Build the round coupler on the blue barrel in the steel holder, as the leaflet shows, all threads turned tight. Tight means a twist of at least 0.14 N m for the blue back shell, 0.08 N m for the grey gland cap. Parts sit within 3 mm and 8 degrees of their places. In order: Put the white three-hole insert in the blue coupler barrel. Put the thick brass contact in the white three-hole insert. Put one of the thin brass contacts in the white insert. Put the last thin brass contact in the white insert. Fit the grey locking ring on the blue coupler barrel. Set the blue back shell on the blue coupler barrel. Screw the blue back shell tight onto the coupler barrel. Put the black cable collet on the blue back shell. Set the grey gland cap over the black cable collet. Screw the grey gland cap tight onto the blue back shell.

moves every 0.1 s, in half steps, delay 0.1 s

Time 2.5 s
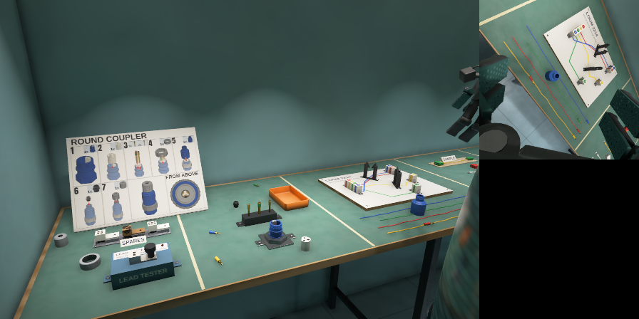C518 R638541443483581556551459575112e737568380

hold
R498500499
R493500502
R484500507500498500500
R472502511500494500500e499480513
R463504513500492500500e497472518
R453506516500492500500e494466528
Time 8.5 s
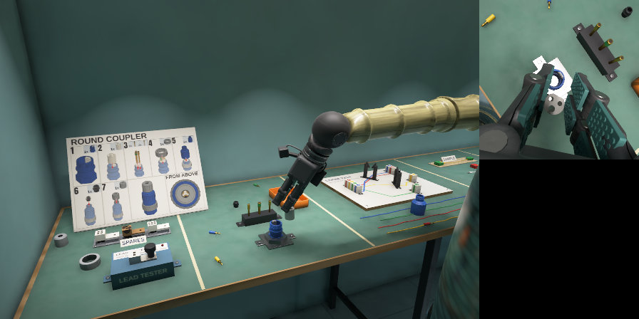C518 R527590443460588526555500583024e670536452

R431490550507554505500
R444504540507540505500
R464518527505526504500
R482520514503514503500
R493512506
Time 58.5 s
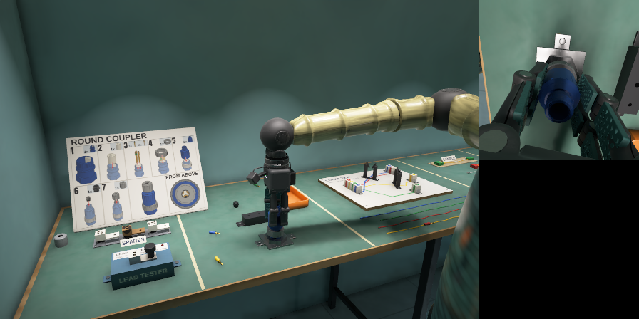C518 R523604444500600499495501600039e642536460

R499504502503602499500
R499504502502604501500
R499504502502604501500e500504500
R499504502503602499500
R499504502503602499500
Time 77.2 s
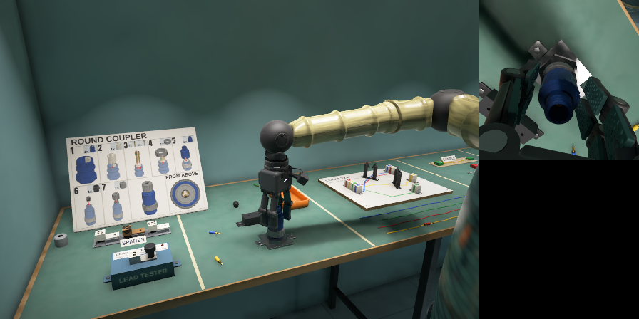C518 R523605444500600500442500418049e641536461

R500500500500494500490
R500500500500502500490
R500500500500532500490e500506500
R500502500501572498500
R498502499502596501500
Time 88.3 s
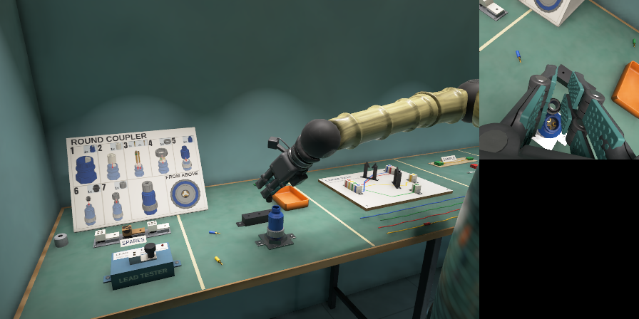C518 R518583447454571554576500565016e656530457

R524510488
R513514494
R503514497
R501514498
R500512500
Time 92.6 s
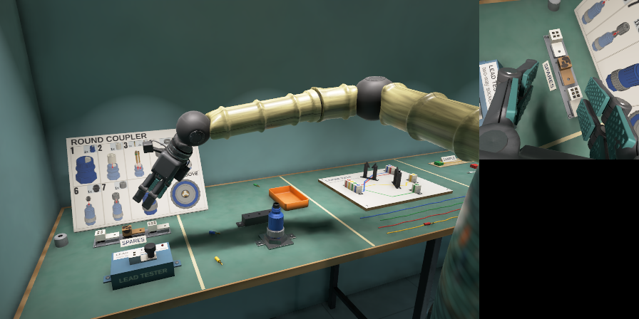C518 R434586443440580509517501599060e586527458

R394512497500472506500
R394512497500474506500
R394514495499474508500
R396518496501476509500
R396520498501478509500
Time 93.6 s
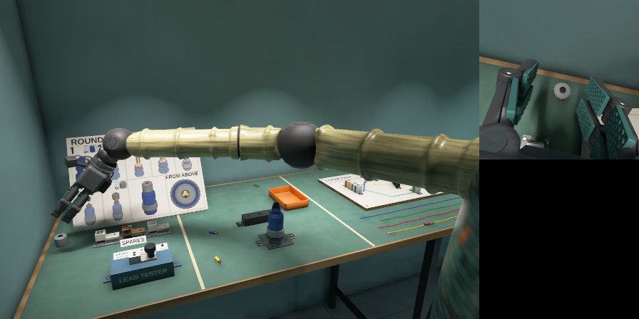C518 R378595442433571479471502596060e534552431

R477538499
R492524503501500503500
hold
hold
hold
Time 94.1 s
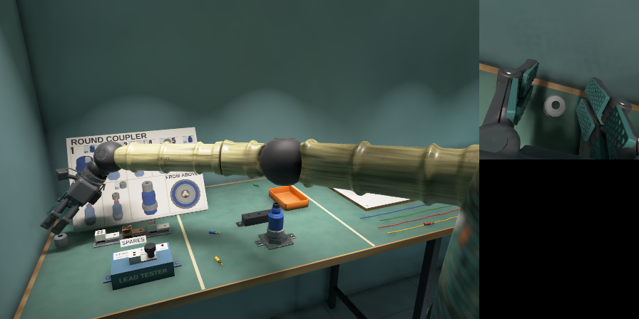C518 R371603442432570476468501595060e525558421

hold
hold
R502498501
R502498501
hold
hold
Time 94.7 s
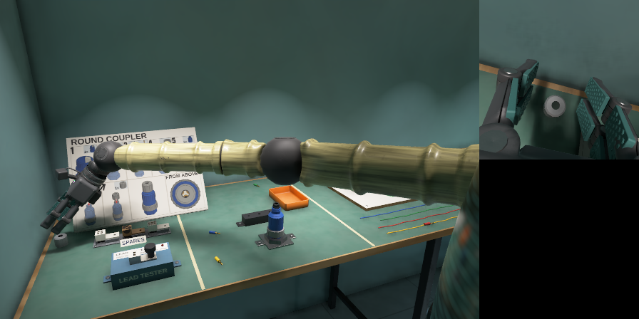C518 R371603442432570477468500595060e525557422

R500500500
hold
R499510502500500500487
R497528507
R497540507
R498542506
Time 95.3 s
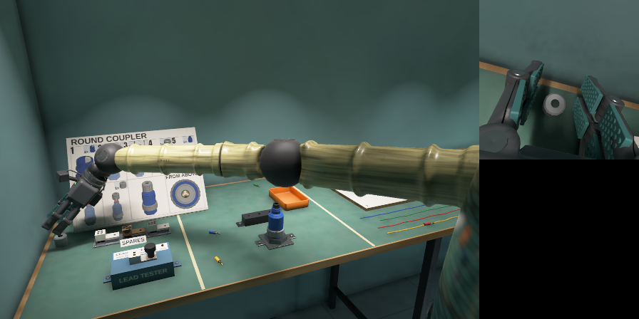C518 R371606443432570477468500595046e524559420

R501536503
R500528500
R500516500
hold
hold
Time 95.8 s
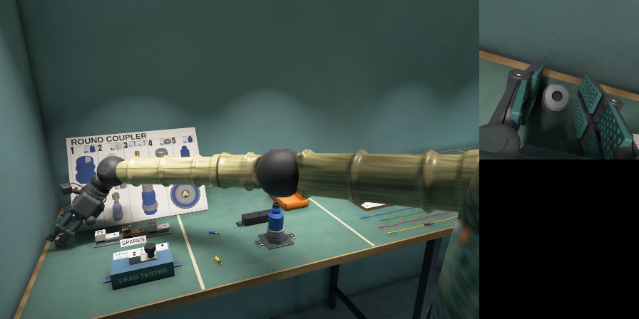C518 R371615444432570477468500595047e523563417

hold
R500500500500500500460
R501500498500500500460
R501500498500500500460
R500500500500500500468
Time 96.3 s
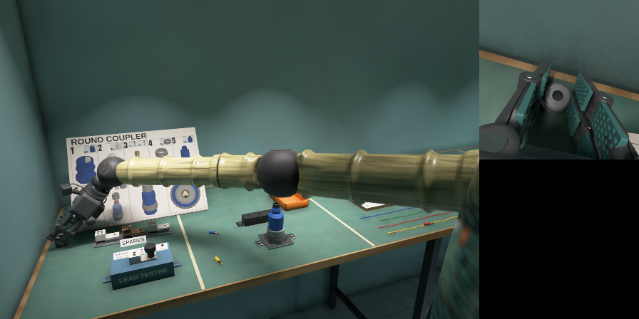C518 R371615443432570477468500595032e523563418

hold
hold
R500490500
R501472498
R513450501501504498500
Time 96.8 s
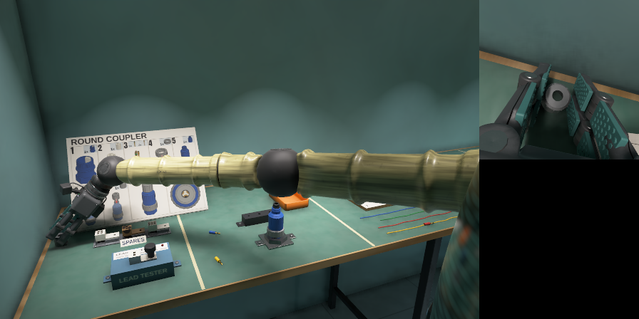C518 R371613443432570477468500595032e523563418

R536434501501508498500
R561432504501510496500
R580440503500512496500
R592450501498514495500
R600458502498514495500
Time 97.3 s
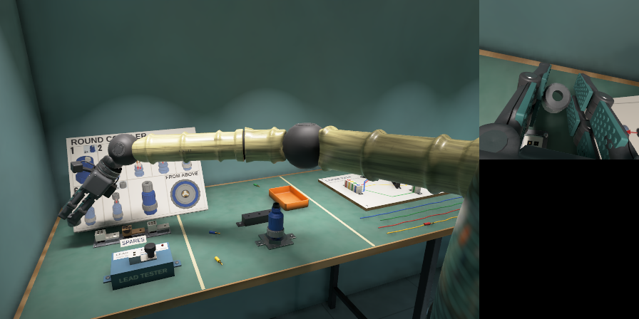C518 R385597444432572485478500597032e540552436

R604464504500516496500
R604470504500516496500e603456555
R604474502500518496500
R604478504500520496500
R606478505500520496500
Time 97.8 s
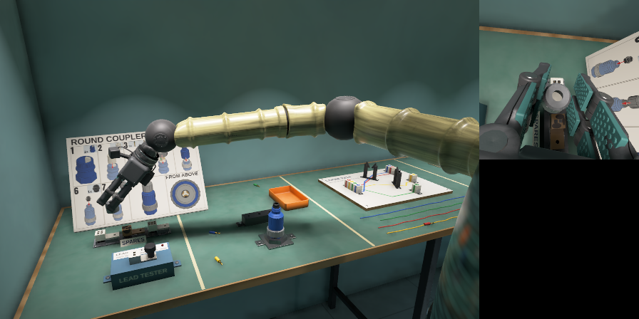C518 R413588444432574496494500600032e568539452

R606480503500520496500
R606482503499520497500e594472524
R606484503501520498500e595478520
R606488503501522498500e590486516
R606488503501522498500
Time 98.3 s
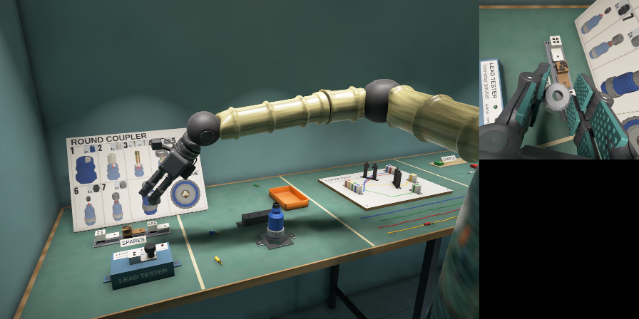C518 R442583445434574510514499599032e595529460

R606490503500520500500
R606490505500520500500
R606490505502520501500
R606492503501520503500
R606494503501520503500e598510495
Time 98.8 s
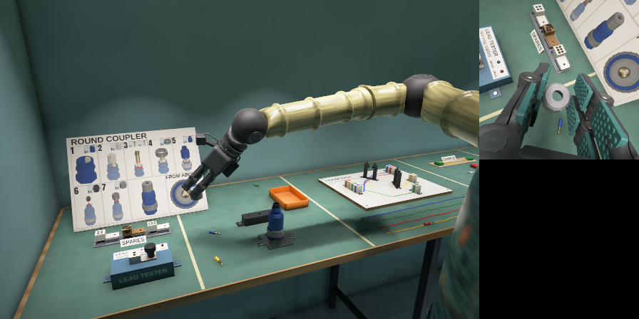C518 R471580445436573523533499594032e621526462

R606494503501518503500e598514491
R606498503501516503500e598514486
R606498503501516503500
R602500503501514503500
R591502503501512503500
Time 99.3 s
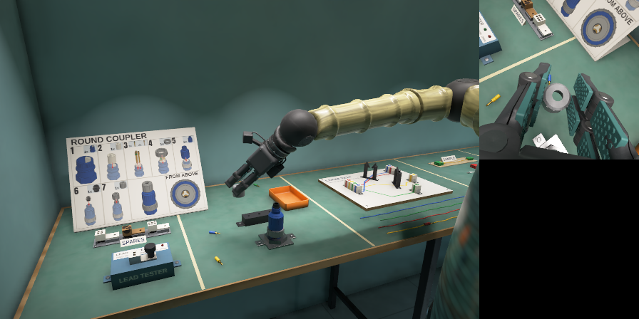C518 R501579445438571534548500588032e649529459

R572508502499510502500
R551516502500506500500
R529516503
R511508500500502500500
hold
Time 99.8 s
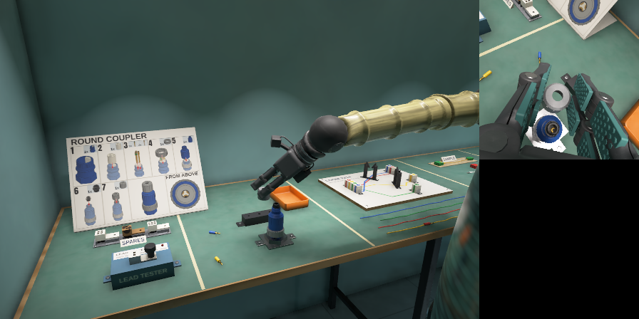C518 R516582446439570538553500585032e666533453

hold
hold
hold
R520500493
R539504487
R539506487
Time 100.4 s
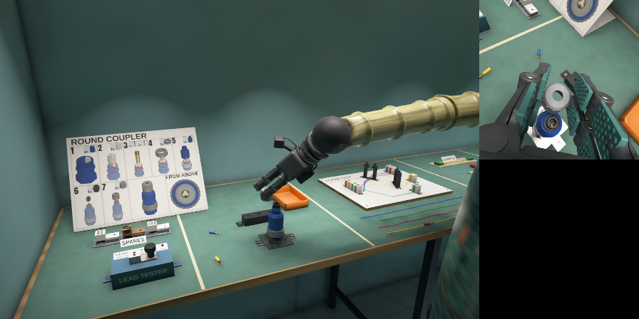C518 R519583445439570538553500585032e668533453

R527510491
R510518495
R503520497e503514499
R501518498
R500516500
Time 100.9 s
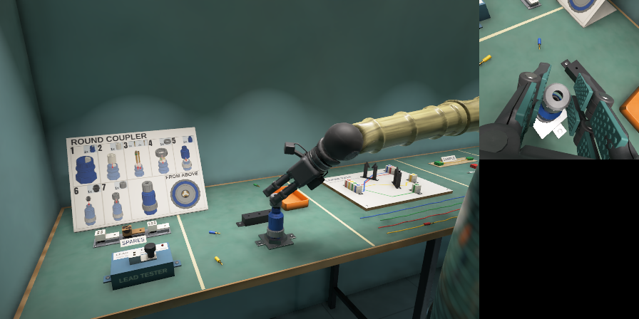C518 R524587443439570538553500585032e675535450

R498512499
R499512497
R501514498
R500512500
hold
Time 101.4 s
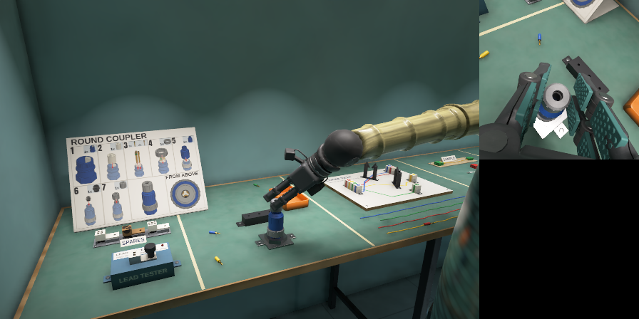C518 R524590444439570538553500585032e675537450

R498504499
hold
hold
R500504500500500500518
hold
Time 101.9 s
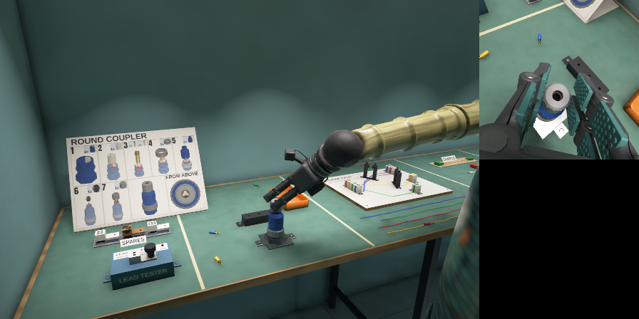C518 R524590443439570538553500585032e674537450

hold
R498500499
hold
hold
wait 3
R498498499
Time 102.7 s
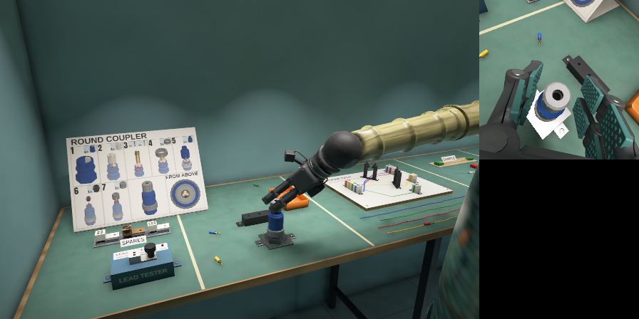C518 R524591444439570538553500585050e674537450

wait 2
R499500497
hold
R500498500499498497500
R500494500492494486500
R500492500487488473500
R498492499485470466500
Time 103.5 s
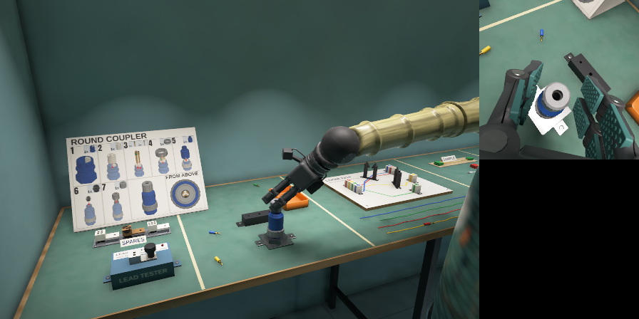C518 R524590443443575534550500586050e673536451

R498494499485452466500e483476506
R500496500489442468500
R500498500493436469500
R497498501497430469500e453484516
R498498499502426468500
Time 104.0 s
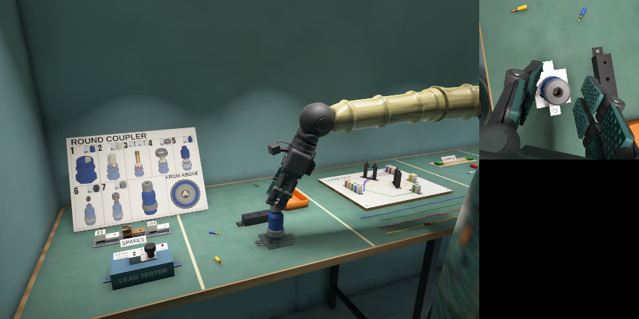C518 R524589444461592502502499600050e666529453

R498500499505424472500
R498500499509422476500
R500502500512418479500e443488514
R500500500514414480500
R498502499517412485500
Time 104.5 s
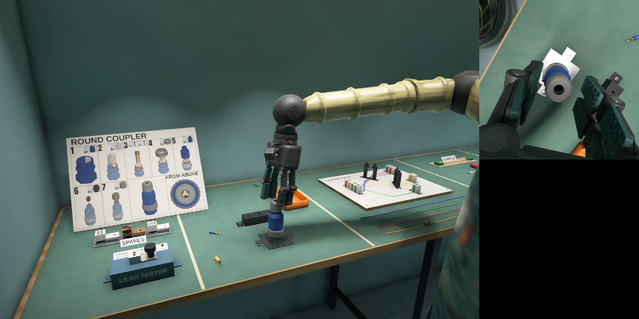C518 R524589444488599490433500574050e651524457

R498502499517412489500e463494507
R501502498514412492500
R501502498510410495500
R500504500507406498500
R498504499502406501500e499510502
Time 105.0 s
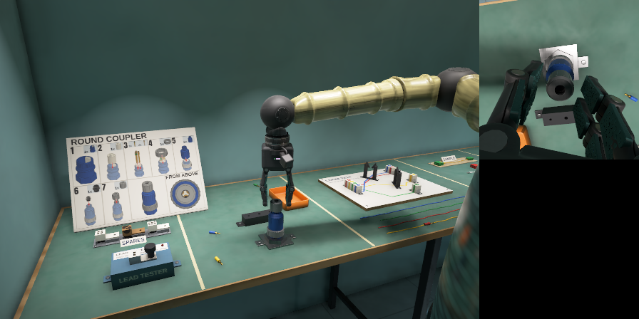C518 R523590443500600499400500498050e642522459

R499506497500406500500
R500508500500408500500
R500512500500412500500
R499514497500422500500e499514502
R499510497500454500500
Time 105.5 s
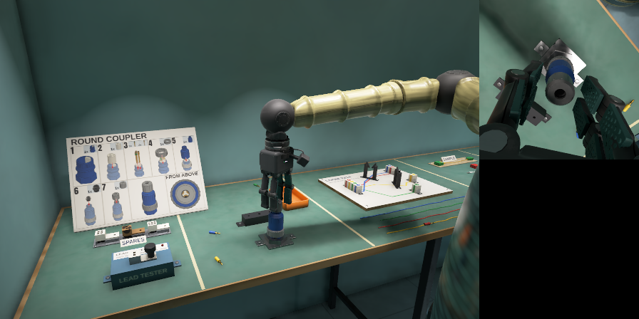C518 R523592443500600500437500423050e642524459

R500504500500484500500
hold
hold
R498500499500502500460
R500500500500500500460
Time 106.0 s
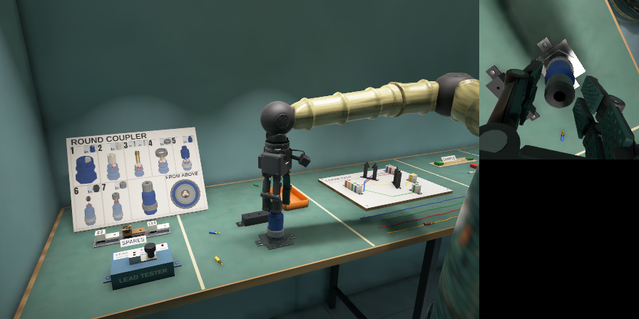C518 R523593443500600500448500415050e642526460

R501500498500500500460
R501498498500500500468
R498498499500508500500
R498500499500544500500
R501500498500580500500
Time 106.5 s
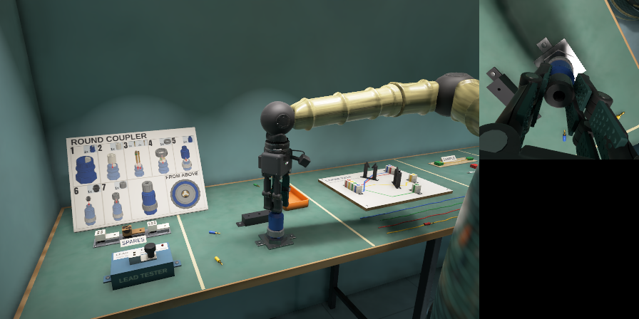C518 R523593444500600500442500419030e642526460

R501502498500598500500e500502500
R498502499500602500500
R498502499500602500500
R500504500502600501500
R500504500502600501500e498500499
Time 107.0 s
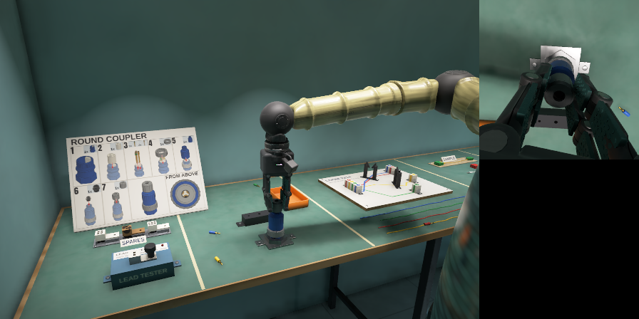C518 R523593443500600500400500498030e641524459

R500504500502602501500
R500504500502602501500
R500504500502602501500e498498499
R500504500503602499500
R500504500503602499500
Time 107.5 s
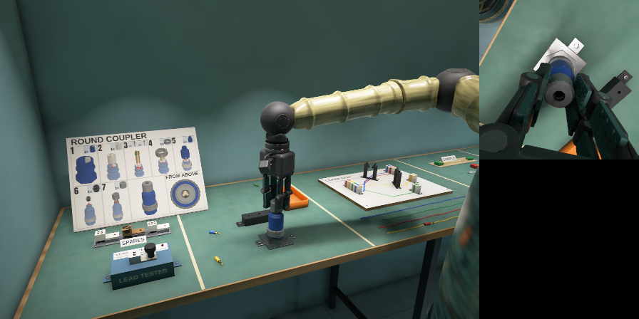C518 R523593443500600499441500581030e641523459

R500504500503602499500e500494500
R500504500503600499500
R500504500503600499500
R502504501503602499500e500498500
R502504501503602499500
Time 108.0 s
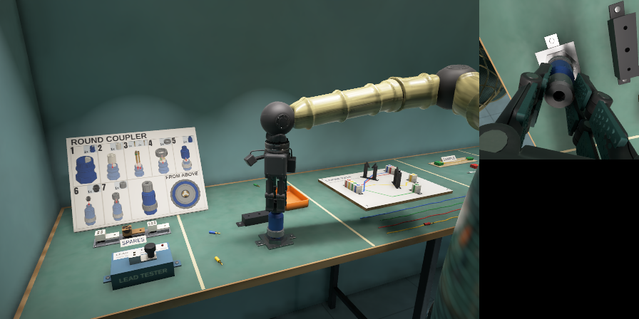C518 R523593443499600499533501594030e641521459

R502504501501602498500
R500504500501602496500e496492500
R500504500501602496500
R503504499501602496500
R503504499501600496500e496496500
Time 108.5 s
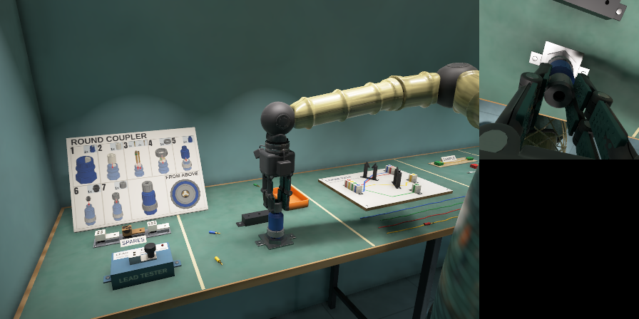C518 R523594443499600499597501526030e641520459

R503504499501600496500
R503504499501602498500
R503504499501600498500e494496500
R503504499500570496500
R503504499500530496500
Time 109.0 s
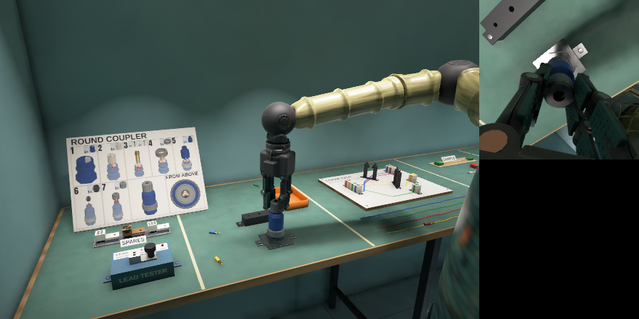C518 R523594443499600500578501438030e642518458

hold
hold
R503504499499498497518
hold
hold
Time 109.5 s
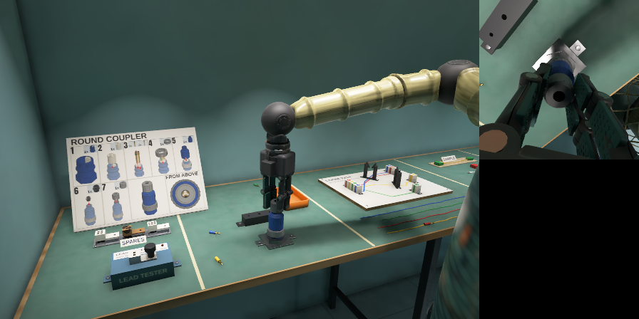C518 R523594443499600500574501433036e641518458

hold
hold
hold
R500498500500458500500
R498498499500414500500
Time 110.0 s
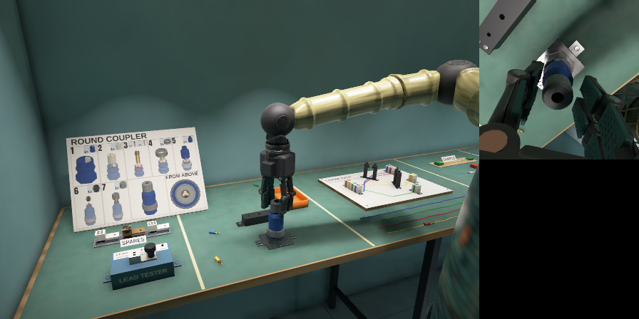C518 R524594443500600500577500436048e641518459

R498498499500400500500e497508501
R498500499498400499500
R500500500498398499500
R500498500500398500500e502508501
R499498497500400500500
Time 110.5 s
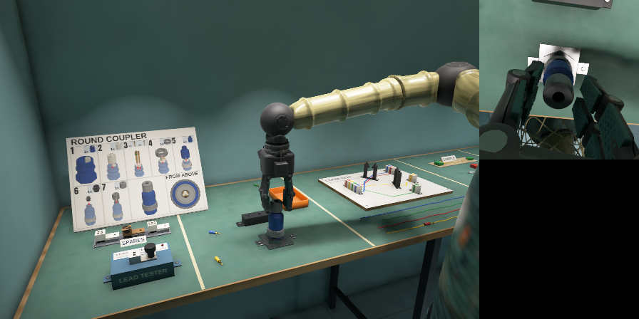C518 R523594443500600500597500526048e641519459

R499500497500400500500
R498498499500398500500e504508501
R500498500498398499500
R500500500498398499500
R498500499500398500500e497508501
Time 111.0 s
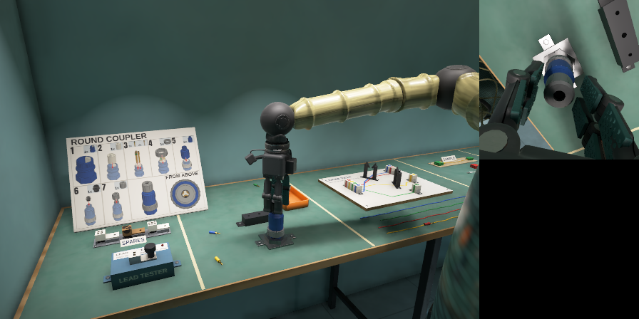C518 R523594443500600500534500594048e641521459

R498500499500398500500
R500500500500400500500
R500498500498400499500e504508501
R501498498498398499500
R498500499500398500500
